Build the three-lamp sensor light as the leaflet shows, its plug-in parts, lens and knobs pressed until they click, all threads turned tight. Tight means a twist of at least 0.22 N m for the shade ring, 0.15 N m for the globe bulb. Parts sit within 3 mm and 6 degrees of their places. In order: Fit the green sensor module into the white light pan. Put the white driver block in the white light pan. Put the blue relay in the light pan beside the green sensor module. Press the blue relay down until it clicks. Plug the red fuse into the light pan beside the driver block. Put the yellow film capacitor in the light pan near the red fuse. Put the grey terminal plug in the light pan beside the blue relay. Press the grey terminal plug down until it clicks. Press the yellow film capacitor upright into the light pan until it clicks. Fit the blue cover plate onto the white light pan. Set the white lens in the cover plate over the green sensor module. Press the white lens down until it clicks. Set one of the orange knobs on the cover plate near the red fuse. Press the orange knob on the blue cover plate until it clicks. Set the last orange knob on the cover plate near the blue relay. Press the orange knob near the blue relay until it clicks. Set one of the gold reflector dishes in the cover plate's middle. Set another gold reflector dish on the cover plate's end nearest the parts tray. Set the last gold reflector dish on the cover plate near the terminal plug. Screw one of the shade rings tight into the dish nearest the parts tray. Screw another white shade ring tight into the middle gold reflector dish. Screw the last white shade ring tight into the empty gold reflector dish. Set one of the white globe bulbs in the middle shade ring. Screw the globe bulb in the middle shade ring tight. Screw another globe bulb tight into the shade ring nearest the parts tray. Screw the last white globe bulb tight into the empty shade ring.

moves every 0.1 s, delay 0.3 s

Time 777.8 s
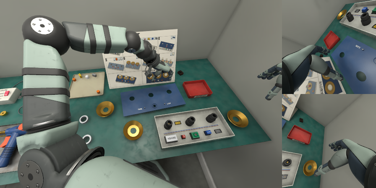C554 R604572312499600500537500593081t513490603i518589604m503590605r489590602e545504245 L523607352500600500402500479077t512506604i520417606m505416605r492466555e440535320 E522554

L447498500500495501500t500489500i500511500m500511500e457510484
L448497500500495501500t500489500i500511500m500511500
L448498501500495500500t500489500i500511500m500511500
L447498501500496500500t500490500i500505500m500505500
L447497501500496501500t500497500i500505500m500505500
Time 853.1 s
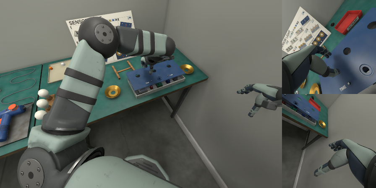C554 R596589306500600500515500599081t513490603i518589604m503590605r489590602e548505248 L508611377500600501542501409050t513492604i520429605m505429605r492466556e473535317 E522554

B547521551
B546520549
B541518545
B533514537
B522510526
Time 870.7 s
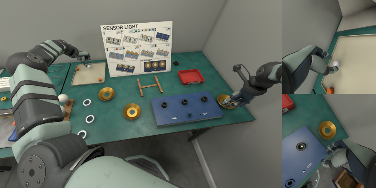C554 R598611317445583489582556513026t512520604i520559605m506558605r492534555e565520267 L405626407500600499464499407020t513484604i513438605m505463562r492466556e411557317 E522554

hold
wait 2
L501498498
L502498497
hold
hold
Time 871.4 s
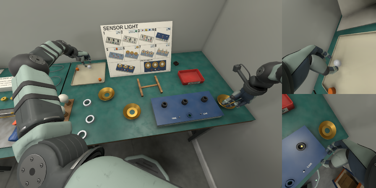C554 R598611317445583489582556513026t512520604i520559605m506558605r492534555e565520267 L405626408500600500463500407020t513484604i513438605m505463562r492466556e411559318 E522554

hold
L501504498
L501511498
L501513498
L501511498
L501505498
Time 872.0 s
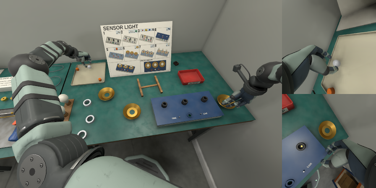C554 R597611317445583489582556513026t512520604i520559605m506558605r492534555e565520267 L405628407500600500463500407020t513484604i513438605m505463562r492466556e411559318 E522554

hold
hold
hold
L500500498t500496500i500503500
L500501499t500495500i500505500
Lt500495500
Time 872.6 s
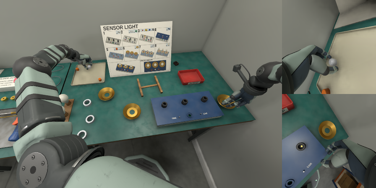C554 R597611317445583489582556513026t512520604i520559605m506558605r492534555e565520267 L405632407500600500463500407020t513484604i513438605m505463562r492466556e411562318 E522554

Lt500496500i500505500
Lt500496500i500505500
Lt500496500i500505500
Lt499496500i500506500
L501497497500501500500t500497499i500505499r500500499
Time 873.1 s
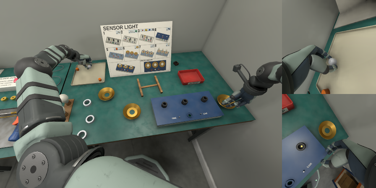C554 R597611317445583489582556513026t512520604i520559605m506558605r492534555e565520267 L405632407500600500463500407012t513478605i513443606m505463562r492466556e411562318 E522554

L503486496500502500500t500493498i501509497m500500498r500500498
L508472494500503500500t501487496i502513495m500500497
L522466486500504500500r500500497
L535467478500505500500t501486496i502512496m500500497
L540470473500506500500r500500498e492466480
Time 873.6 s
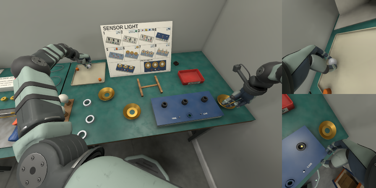C554 R598611317445583489582556513026t512520604i520559605m506558605r492534555e565520267 L406629407500600500461500408010t513477605i513447605m505463561r492466555e411561318 E522554

L541472473500507500500m500500497r500500498e494471481
L542476473500507500500e496476483
L544479472500507500500m500500497r500500498
L545484471500507500500
L546488470500507500500m500500498r500500498
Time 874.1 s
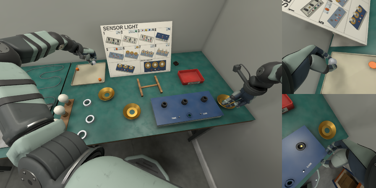C554 R597611317445583489581556513026t512520604i520559605m506558605r492534555e565520267 L422615397500600500453500412009t513476604i513447605m505463558r492466552e407543308 E522554

L546493470499506500500m500500498r500500498
L547497470499506500500
L547501470500506500500
L547502470500507499500m500499499r500499499e507495502
L547502470500507499500
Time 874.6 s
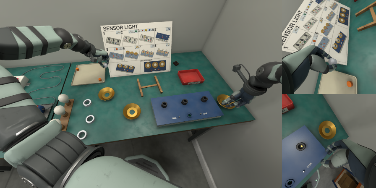C554 R597611318445583489582556513026t512520604i520559605m506558605r492534555e565520267 L448608381500600500442500419009t513476604i513447605m505463554r492466549e407533301 E522554

L547503470500506500500
L547503470500506500500
L547503469500507500500t502486496r500499499
L547502470500507499500
L547503469500506499500
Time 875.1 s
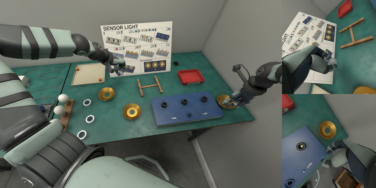C554 R597611318445583489582556513026t512520604i520559605m506558605r492534555e565520267 L472609365499600500433500426009t513476604i513447605m505462553r492465548e412528301 E522554

L547503470500506500500
L547503470500506500500e533494510
L546503470500507500500
L546503469500507499500
L547502469500506499500
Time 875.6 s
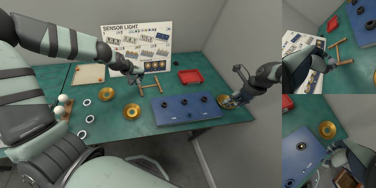C554 R597611318445583489582556513026t512520604i520559605m506558605r492534555e565520267 L497611350499600500424500434009t513476604i513447605m505462553r492464547e426523305 E522554

L547502470500506500500
L546503470500506500500
L546503469499507500500
L545503470500507499500
L546503470500506499500
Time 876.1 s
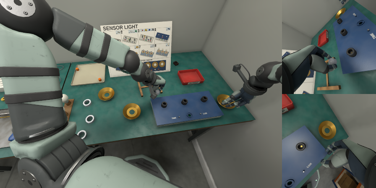C554 R597611318445583489582556513026t512520604i520559605m506558605r492534555e564520267 L521613335499600501417500444009t513476604i513447605m505462553r492464547e446519308 E522554

L546503470500506500500
L545503470500506500500
L542504472500506499500e535510494
L537506475500506499500e532513496
L523513484500505500500
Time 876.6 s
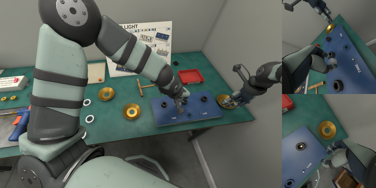C554 R597611318445583489582556513026t512520604i520559605m506558605r492534555e564520267 L545615319499600500411499454009t513476604i513447605m505462553r492464547e469519305 E522554

L510519492500503500500
L502514498
hold
hold
L498499499
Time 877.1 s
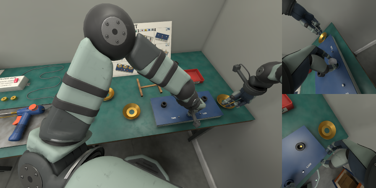C554 R597611318445583489581556513026t512520604i520559605m506558605r492534555e564520267 L559622311499600500408499461009t513476604i513447605m505462553r492464547e484525303 E522554

hold
hold
L498499500
L497500501
hold
hold
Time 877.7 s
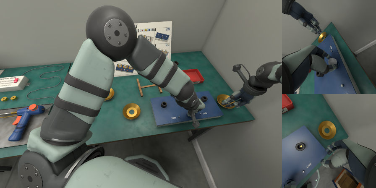C554 R597611318445583489581556513026t512520604i520559605m506558605r492534555e564520267 L559622311500600500408500461009t513476604i513447605m505462553r492464547e484526303 E522554

hold
L497502500
L496504501
L497505501
L499504500
L499503499
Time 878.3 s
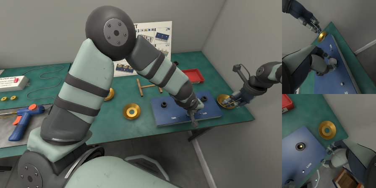C554 R597611318445583489581556513026t512520604i520559605m506558605r492534555e564520267 L558623311500600500408500461009t513476604i513447605m505462553r492464547e484526304 E522554

L499502499
hold
Lt500486496
hold
hold
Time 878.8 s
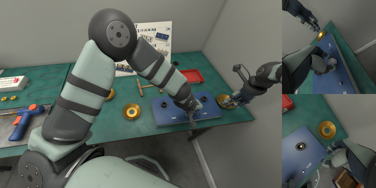C554 R597611318445583489581556513026t512520604i520559605m506558605r492534555e564520267 L558625312500600500408500461009t513476604i513447605m505462553r492464547e484527305 E522554

Lt501493498i501506498
Lt501500500i500501500
Lt501501500i500499500
hold
Lt500501500i500499500
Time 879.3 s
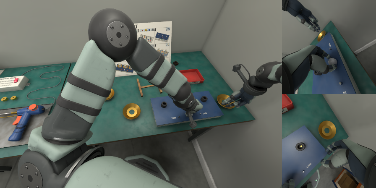C554 R597611318445583489581556513026t512520604i520559605m506558605r492534555e564520268 L558625312500600500408500461010t513477604i513446605m505462553r492464547e484527305 E522554

Li500499500
Lt500504500i500495500
Lt500505500i500495500
Lt500504500i500495500
Lt500501500i500498500m500501503r500501503
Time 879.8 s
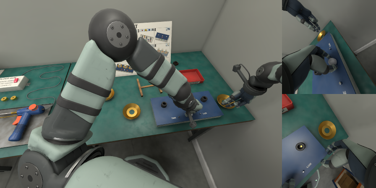C554 R597611318445583489581556513026t512520604i520559605m506558605r492534555e564520267 L558625312500600500408500461013t513479605i513444605m505462553r492464547e484527305 E522554

Lm500500505r500502505
L499498500m500500505r500502506
L499497500m500500505r500501505
L499497499m500501504r500500504
L499494499m500501504
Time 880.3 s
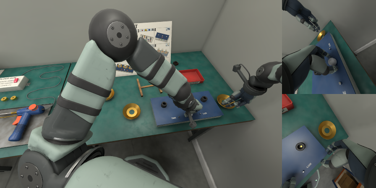C554 R597611318445583489581556513026t512520604i520559605m506558605r492534555e564520267 L558625312500600500408500461019t513482605i513439605m505462556r492465550e484528305 E522554

L499487499m500500502
L502483501
L506486502m500500501
L510492504
L512500505
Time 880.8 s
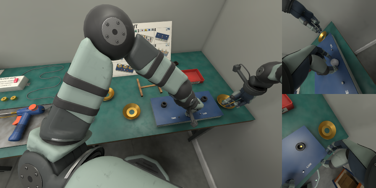C554 R597611318445583489581556513026t512520604i520559605m506558605r492534555e564520267 L558621312500600500408500461018t513482605i513439605m505463562r492466555e483526304 E522554

L509505504
L504508501
L500508500500500499500
L498511499t500498500
L498514499t500498500
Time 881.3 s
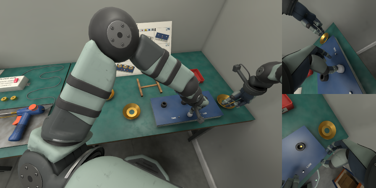C554 R597611318445583489581556513026t512520604i520559605m506558605r492534555e564520267 L563620314500600500408500461019t513483605i513439605m505463562r492466555e485526303 E522554

L498516499t500497500
L498517500
hold
L497511500t501495501
L497502499
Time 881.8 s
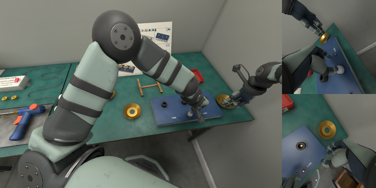C554 R598611318445583489582556514026t512520604i520559605m506558605r492534555e565521269 L564621315500600500408500461020t512484604i513439605m505463562r492466555e487528305 E522554

L498497499
L499497499t500496500
hold
Lt500501500
hold
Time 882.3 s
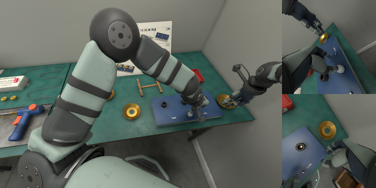C554 R597612318444582489581557513026t512520604i520559605m506558605r492534555e564520268 L563620314499600499408499461017t513481605i513439605m505463562r492466555e486527303 E522554

hold
L492489503500497500500i500501500
L482481508500494500500
L468486515500492500500
L455497521500491500500
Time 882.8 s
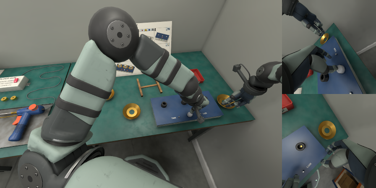C554 R597611318445583489581556513026t512520604i520559605m506558605r492534555e564520267 L563619314500600500408500461017t513481605i513439605m505463562r492466555e485526303 E522554

L449502525500490500500
L448503525500489500500e463497513
L450503524500489500500
L449503524500490500500
L449503524500490500500
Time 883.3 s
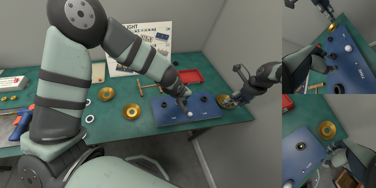C554 R597611318445583489581556513026t512520604i520559605m506558605r492534555e564520267 L543615324500600500416500446017t513481605i513440605m505463562r492466555e471520305 E522554

L449503524501490501500
L449503524501490501500
L450503524500490500500
L449503525500489500500
L450502525500489501500
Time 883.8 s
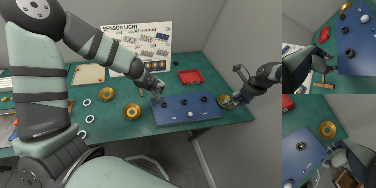C554 R597611318445583489581556513026t512520604i520559605m506558605r492534555e565520267 L517617337500600500427501432017t513481605i513440605m505463562r492466555e451520309 E522554

L450502524500490501500e461511497
L449503524500490500500
L449503524500490500500
L450502524500489501500
L451502523501489501500
